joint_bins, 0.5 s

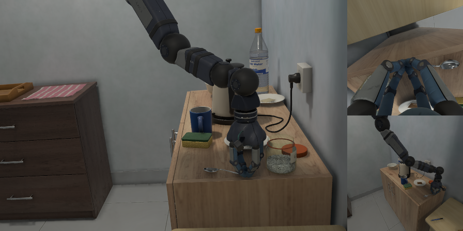R joints -47 31 51 3 -82 -164, 319 333 23, 0 0 -100, -88 -48 0, 1, tips 0 -7 147, 9 0 147, -1 9 147, -10 1 147. Torso joints 493. Base. Camera 1218 263 497, -94 -12 -31, -10 99 -10

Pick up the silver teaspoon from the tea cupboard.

127 126 140 133 118 124 0 128 128 128 128 128 128 128 128 128 128 128 128 128 128 128 128
